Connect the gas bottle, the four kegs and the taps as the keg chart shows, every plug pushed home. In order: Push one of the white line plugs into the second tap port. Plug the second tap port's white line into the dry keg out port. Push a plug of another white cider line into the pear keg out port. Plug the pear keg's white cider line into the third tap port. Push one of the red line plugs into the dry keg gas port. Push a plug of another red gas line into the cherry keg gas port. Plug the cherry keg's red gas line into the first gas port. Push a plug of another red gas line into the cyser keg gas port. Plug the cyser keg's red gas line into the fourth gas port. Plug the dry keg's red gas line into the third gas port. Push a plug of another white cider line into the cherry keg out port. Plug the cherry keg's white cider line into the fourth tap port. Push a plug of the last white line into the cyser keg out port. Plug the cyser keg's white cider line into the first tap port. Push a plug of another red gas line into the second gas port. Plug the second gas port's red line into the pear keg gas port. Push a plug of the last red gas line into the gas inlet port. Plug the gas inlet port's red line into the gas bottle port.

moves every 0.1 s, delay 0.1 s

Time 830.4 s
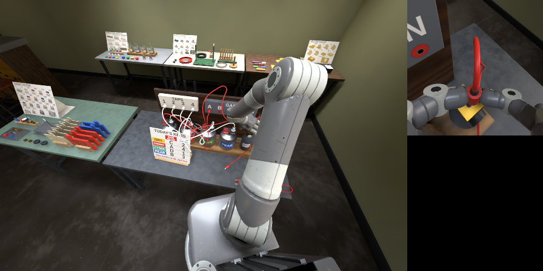C551 R585668409563568537558491419011t500481658i530595676m500514660r470596676e551544322

R493483495505495505500
R489482493509501511500
R486485493514508516500
R486488493515512518500
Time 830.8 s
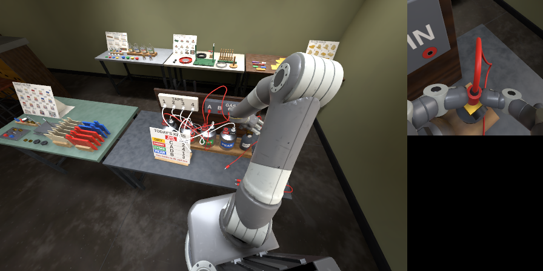C551 R581662407555570546558507419011t500481658i530595676m500514660r470595677e551537311

R486490493515513518500
R485491494514514518500
R485492494512515519500
R486492495511515519500
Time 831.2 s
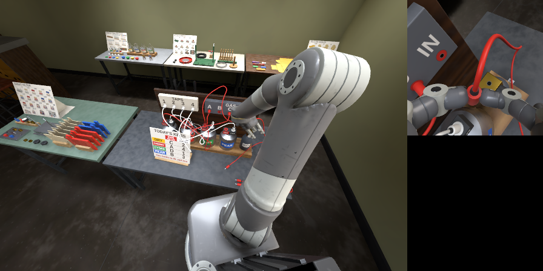C551 R574658404545573551534539415011t500481658i530595676m500514660r470595677e549532303

R486493495511515519500e500494485
R485494495510516519500e500495487
R486494496509516519500
R485494497508516519500
